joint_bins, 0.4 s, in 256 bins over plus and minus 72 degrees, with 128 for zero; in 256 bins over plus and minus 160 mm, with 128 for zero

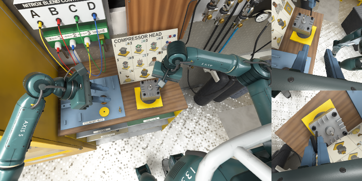R joints 86 19 -76 92 -92 98 -79, 457 -23 224, 0 9 -100, 47 88 8, 5. L joints 86 70 -68 104 -50 81 -53, 419 220 328, -1 -71 -71, -100 2 -1, 34. Torso joints 483. Base. Camera 190 168 807, 41 -11 -91, -26 -97 0

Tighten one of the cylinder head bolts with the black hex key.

130 123 124 124 127 132 94 0 128 128 128 128 128 128 128 78 128 128 128 128
